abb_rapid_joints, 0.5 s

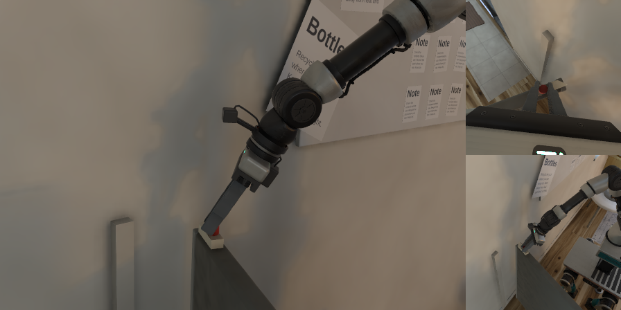R joints -31 32 18 101 -28 21 22, 473 449 1040, 35 35 -87, 71 -70 1, 21. Torso joints 260. Camera -159 917 1392, 75 -61 -27, -62 -79 5
MoveAbsJ [-30.8,32.1,18.4,100.6,-27.9,20.6,22.3], vmax, fine, tool0;
g_MoveTo 21.0;
Set_torso [260.4];

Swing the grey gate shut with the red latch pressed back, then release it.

MoveAbsJ [-34.5,48.3,26.1,73.7,-27.5,33.1,10.1], vmax, fine, tool0;
g_MoveTo 0.0;
